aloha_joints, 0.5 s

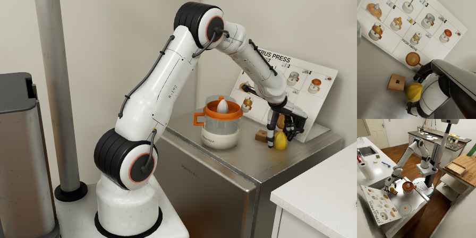R joints -20 33 96 -14 16 10, 717 258 29, 0 0 -100, 96 28 0, 75, tips 21 19 177, 34 115 178, 9 116 178, -14 57 93, -30 55 85. Torso joints 505. Base. Camera -122 -727 706, 35 83 -44, 92 -38 2
[-0.356, 0.579, 1.678, -0.250, 0.275, 0.170, 0.55, 0.021, 0.019, 0.177, 0.034, 0.115, 0.178, 0.009, 0.116, 0.178, -0.014, 0.057, 0.093, -0.030, 0.055, 0.085, 0.505, 0.000, 0.000, 0.000]

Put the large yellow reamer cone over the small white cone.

[-0.356, 0.579, 1.678, -0.250, 0.275, 0.170, 0.43, 0.022, 0.026, 0.177, 0.034, 0.105, 0.178, 0.009, 0.107, 0.178, -0.015, 0.057, 0.093, -0.030, 0.055, 0.084, 0.505, 0.000, 0.000, 0.000]
